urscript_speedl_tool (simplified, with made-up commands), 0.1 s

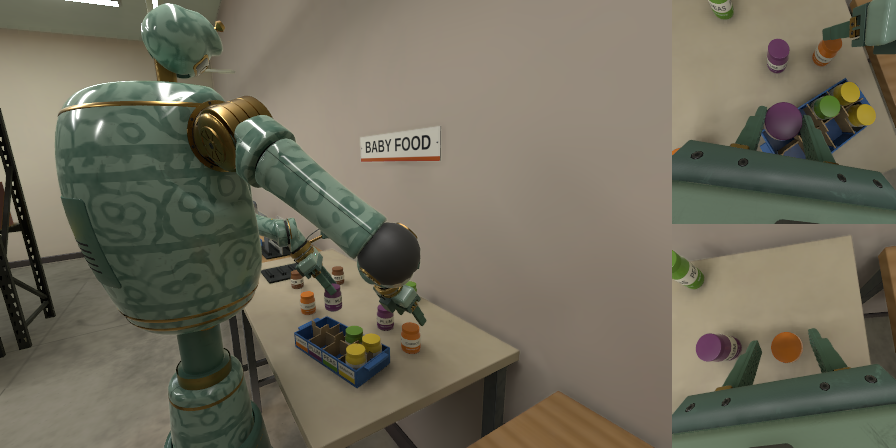R 179 432 780, 47 82 32, 57 0 -83, 64. L -33 379 873, 57 82 -1, -1 -1 -100, 46. Base. Camera 1388, -1 21 98, 100 5 0

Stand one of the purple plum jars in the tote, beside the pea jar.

right: speedl(in_tool([0.000, 0.000, 0.000, 0.00, 0.00, 0.00]), a=5)
right: rq_move(107)
left: speedl(in_tool([0.025, 0.161, 0.050, -0.15, -0.01, 0.24]), a=5)
left: rq_move(172)
set_base([0.000, 0.000, 0.00])
